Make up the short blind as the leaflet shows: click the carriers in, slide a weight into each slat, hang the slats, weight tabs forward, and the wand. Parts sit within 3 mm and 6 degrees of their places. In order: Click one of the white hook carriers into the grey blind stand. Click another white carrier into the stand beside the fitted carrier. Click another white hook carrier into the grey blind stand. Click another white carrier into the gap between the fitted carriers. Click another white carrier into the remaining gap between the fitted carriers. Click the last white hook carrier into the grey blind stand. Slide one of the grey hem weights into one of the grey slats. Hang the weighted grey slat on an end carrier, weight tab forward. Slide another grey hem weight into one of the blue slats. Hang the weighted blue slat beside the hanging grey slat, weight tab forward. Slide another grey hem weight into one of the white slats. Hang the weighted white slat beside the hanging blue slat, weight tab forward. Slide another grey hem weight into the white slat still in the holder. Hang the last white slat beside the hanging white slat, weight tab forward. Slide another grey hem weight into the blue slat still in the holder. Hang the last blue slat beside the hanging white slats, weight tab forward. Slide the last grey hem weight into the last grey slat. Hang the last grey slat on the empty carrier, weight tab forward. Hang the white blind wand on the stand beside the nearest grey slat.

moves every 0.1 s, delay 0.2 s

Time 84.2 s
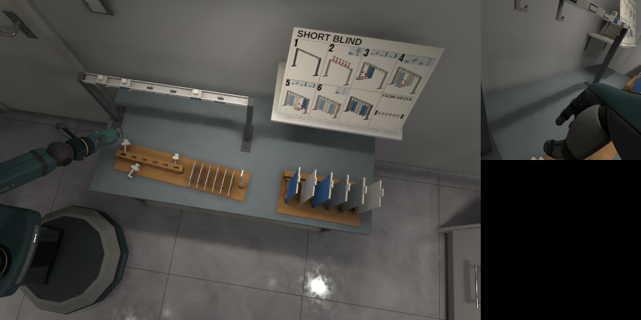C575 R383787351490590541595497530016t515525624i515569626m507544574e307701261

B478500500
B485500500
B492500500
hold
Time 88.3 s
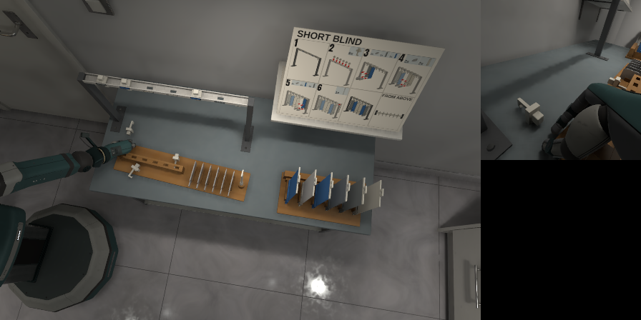C575 R386826355492586551599502514002t518529624i517549624m507544572e317720279

Rm500500497
Rm500500497
Rm500500497
Rm500500497
hold
Rm500501498
hold
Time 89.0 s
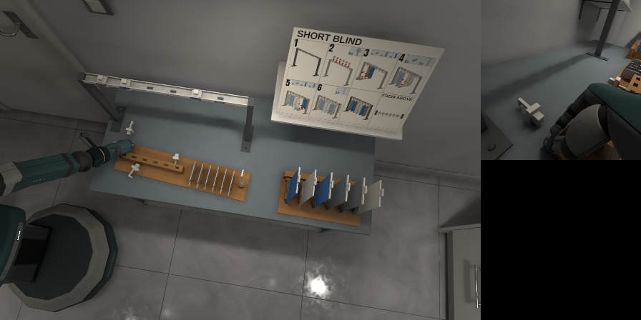C575 R386826355491586551599502514001t518530624i518547623m507544565e317720279

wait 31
R502501501
R501501507500499500500
R500500513
R499497516501499501500t499503499i500498500
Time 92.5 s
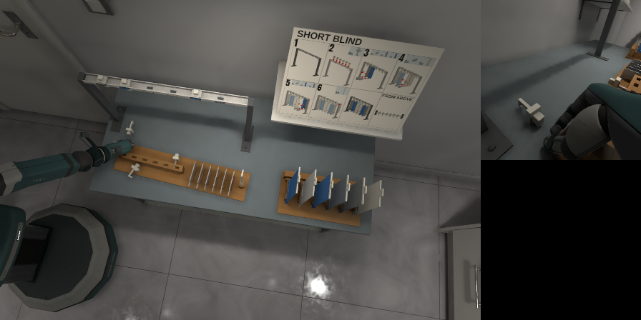C575 R386826357491586551599502514000t517533624i518547623m507545565e317721280

R498495517501499501500
R498491515t499502501i499503502m500499510
R499485512501499500500
R500475506t499503501
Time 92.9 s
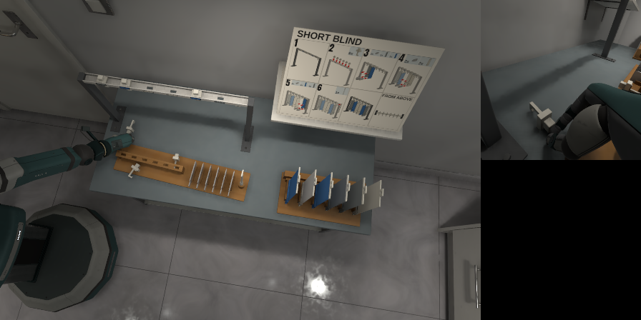C575 R386825363489585551599503516000t516534623i517547624m507545565e317722282

R500468502t500504500
R499470500t500505500
R499478500t500505500
R500489500t500505500
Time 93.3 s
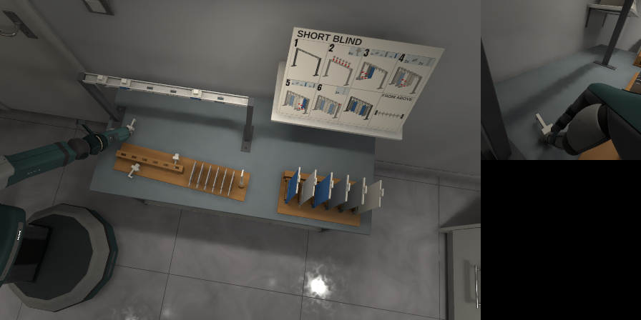C575 R386814365489585552599503516000t515537624i517551625m507544574e314719280

Rt500502499i500497499
Rt501504498i501494498m500500498
Rm500500497
Rm500500497
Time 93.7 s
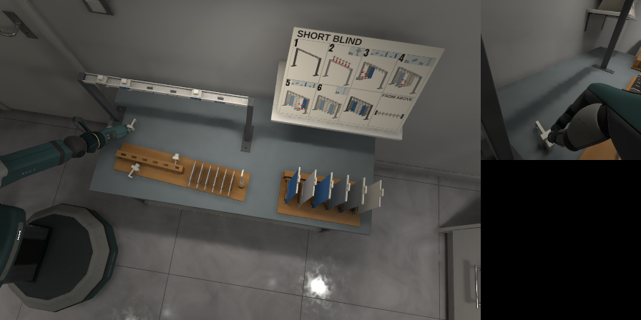C575 R386810365489585552599503516000t515539624i517551625m507544574e312716278

Ri501496499m500500497
R501500499m500500497
R510500495499501500500m500500497
R521501489499503500500
R535502482498505500500
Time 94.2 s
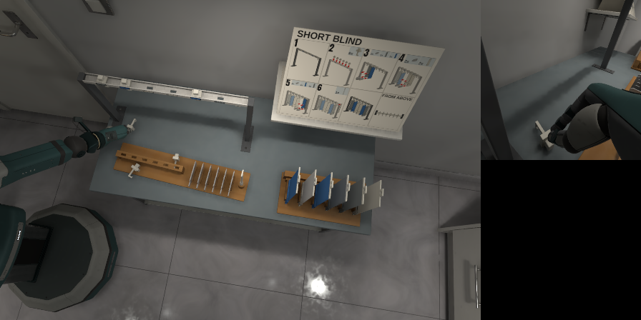C575 R387810364489585551599503516000t515539624i517550625m507544569e313717278

R545502477498506500500t500504499
R553502473497506500500
R557502471497507499500i500497499
R559502470497507499500
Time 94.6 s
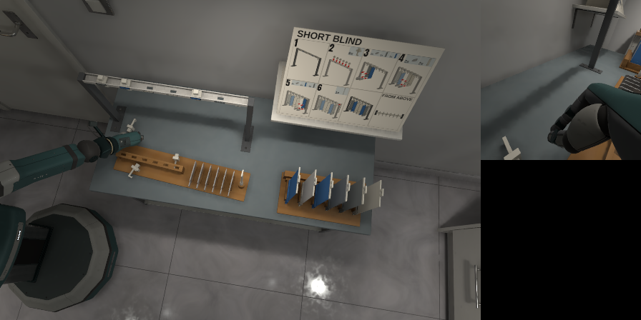C575 R405811356493587549600503508000t515539624i517550625m507544568e321722277

R559502469497507500500
R556502470497506500500
R552502472498505499500t500504499i501497499
R545502476498504499500
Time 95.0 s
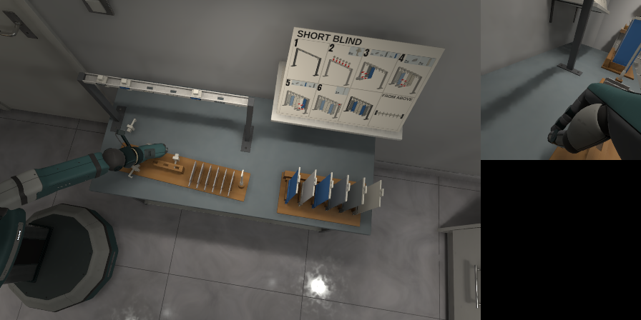C575 R430812344497589546600504498000t515539624i517550625m507544568e333732275

R537502480499504500500
R527501485499503500500t500504499i500499500
R518501490t500503499i500501500m500500501
R509500494t500504498i500499499m500500502
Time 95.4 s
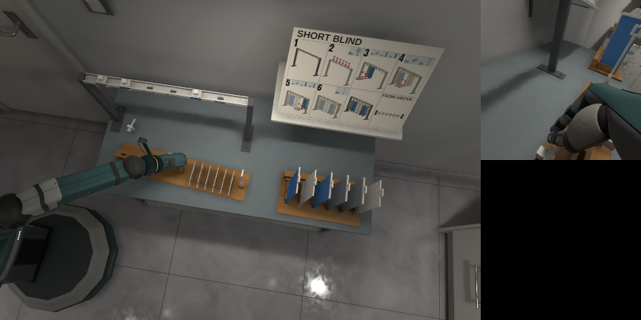C575 R445813337500590544600504493000t515538625i517549625m507544568e340742273

Rm500500501
Rt500504499
Rm500500499
R500501500
R500508500
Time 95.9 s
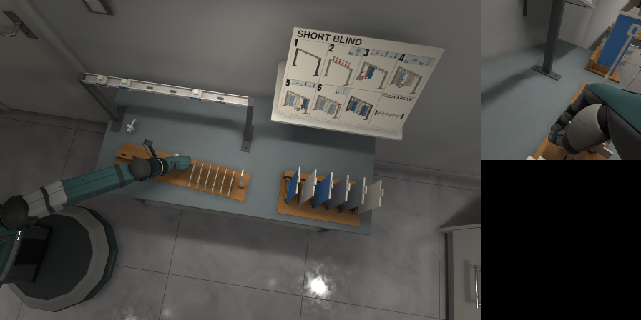C575 R449813335500590543600503492000t515540624i517551625m507544569e342746272

R501515500
R501517500
R499515500
R494509501
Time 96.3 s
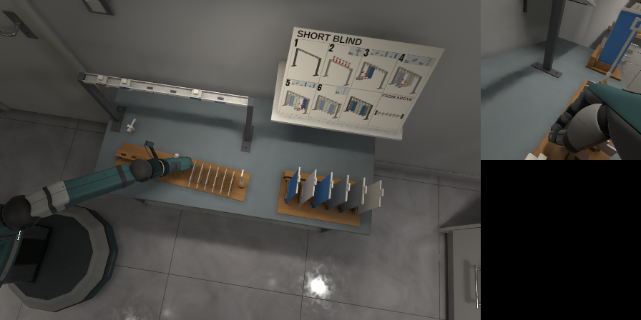C575 R449818335500590543600503492000t515540624i517552625m507544569e343748273

R490503502t501503499
R487499502500499500500
R487500502500499500500
R487500502500499500500t500502499
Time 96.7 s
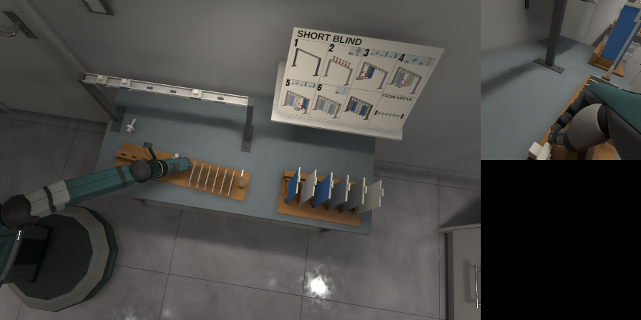C575 R445820335500590544600503493000t515540624i517552625m507544569e342745273

R489498502500499500500
R494491502
R499484501
R501482500
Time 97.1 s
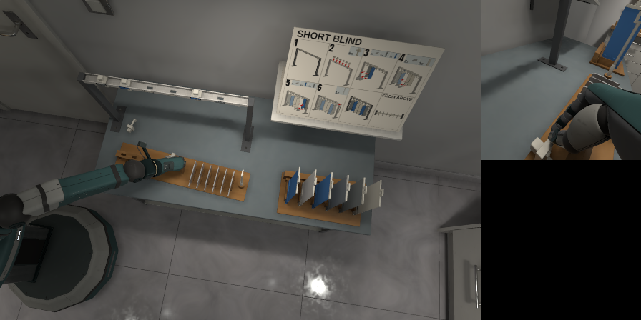C575 R441819336500590544600503494000t515540624i517552625m507544569e339741273

R502485499
R501491500
R500497500
hold
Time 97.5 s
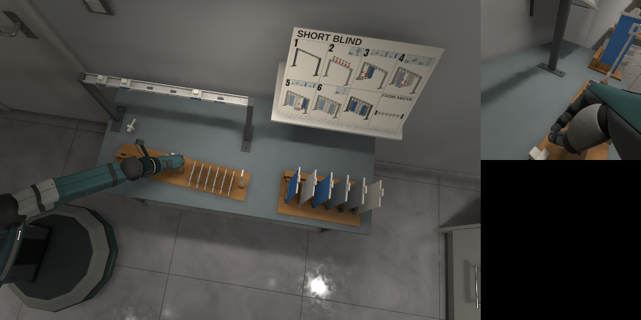C575 R442813336500590544600503494000t515540624i517552625m507544569e338739272

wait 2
R490499497
R479499493500500501500
R467497489499499501500
R458498486499499502500
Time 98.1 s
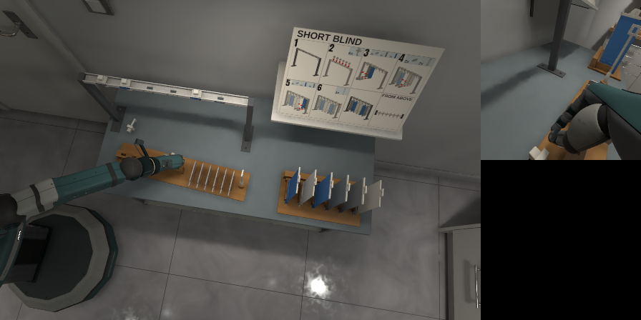C575 R439813335499590544600503494000t515540624i517552625m507544569e336734271

R453500484
R453503484500499500500
R458505486
R466506489500499500500
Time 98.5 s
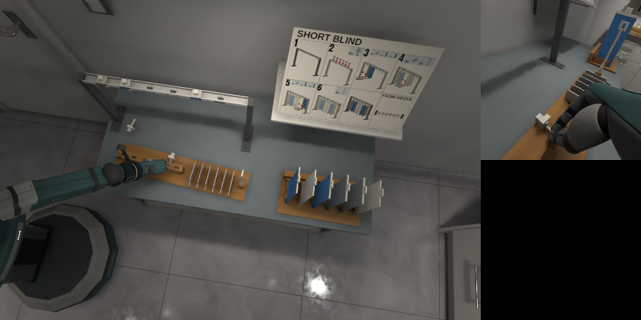C575 R421812329498590543600505495000t515540624i517552625m507544569e325719267

R476506492500499499500
R484505495
R491502498
hold
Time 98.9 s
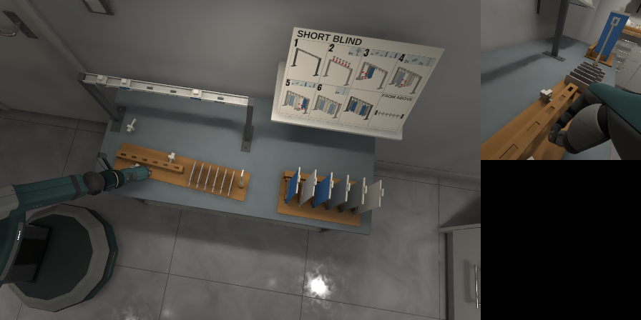C575 R409815324499590544600503497000t515540624i517552625m507544569e320714264

R500500500
hold
hold
hold
R500508500
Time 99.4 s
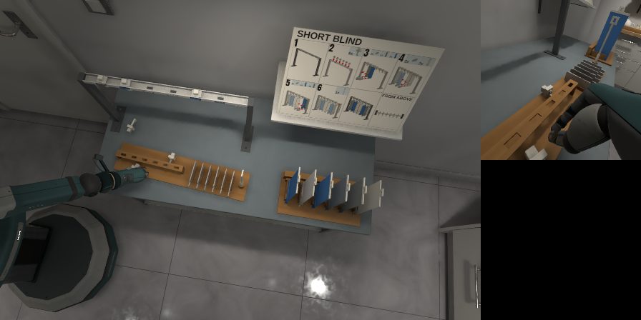C575 R407815323498590544600503497000t515540624i517552625m507544569e319713264

R500515501
R500518501
R499515501500499500500
R495510502
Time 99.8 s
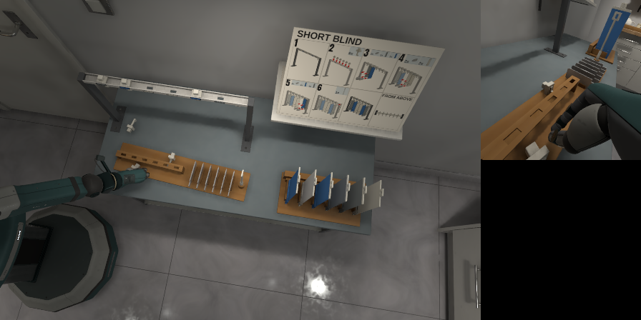C575 R407819324498590544600503497000t515540624i517552625m507544569e320715265

R491503505500498500500
R489500506500498500500
R489500506500498500500
R489500507500498500500
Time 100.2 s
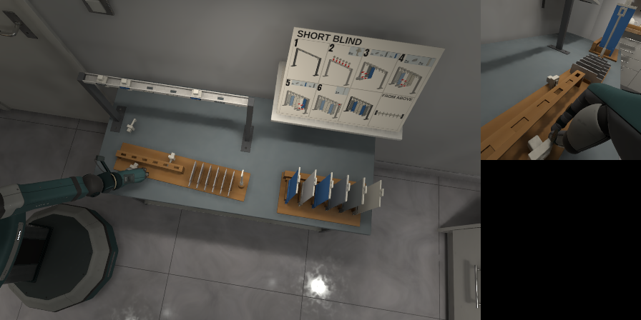C575 R404823325497590544600503499000t515540624i517552625m507544569e321716266

R490498506500498500500
R494491503
R499484501
R501482500
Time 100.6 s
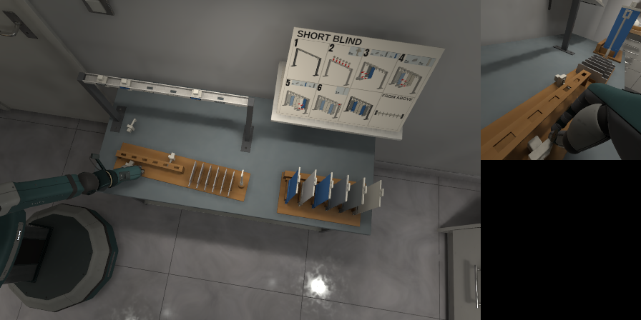C575 R400822327496590543600503502000t515540624i517552625m507544569e319715267

R501485499
R501491499
hold
hold
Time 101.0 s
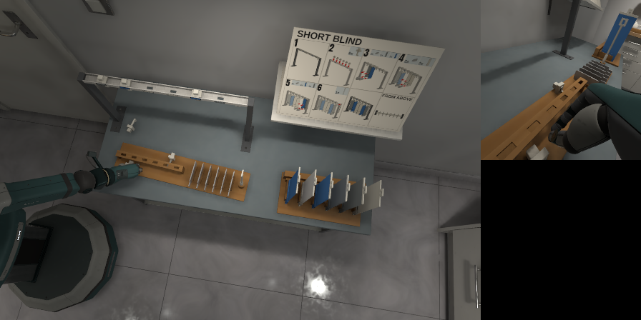C575 R400815327497590543600503502000t515540624i517552625m507544569e316712265

hold
R510499496501503500500
R521499491502505500500t500500499i501500500m500500501
R534499485504508499500t500496500i499506501m500500504
R544497480505511499500t500492501i499510501m500500505
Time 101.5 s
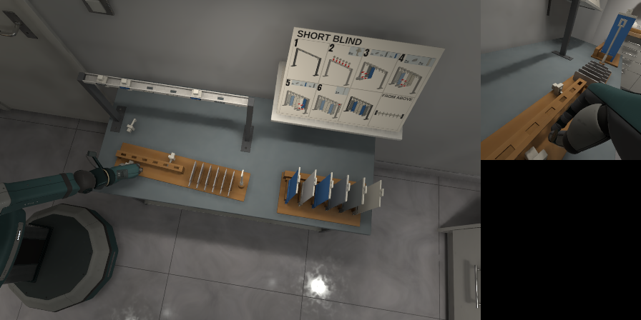C575 R402815327497590544600503500000t515540624i517552625m507544569e317712265

R551497477506512499500t500490501i498512500
R555497475506513498500t500493501i499507500
R557497474507513498500t500492500i499508500
R558497473507512498500
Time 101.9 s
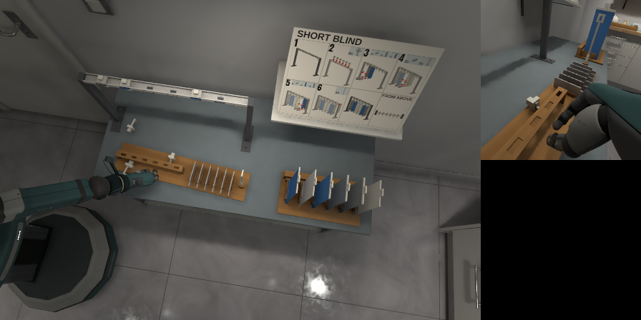C575 R423814319506586551599503484006t515531624i516562626m507544574e327719263

R555497474506511497500i499505500
R550497476506510497500
R543498480505508497500
R535499483504507498500
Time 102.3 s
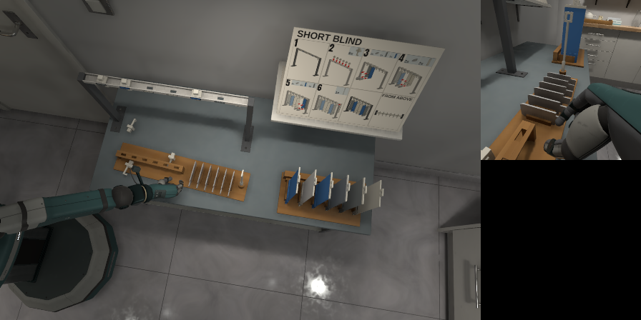C575 R447812310517581556594503467016t514526624i515568626m507544574e338730260

R526498487503505498500
R517498491502503499500
R508499495501502499500
R503500497
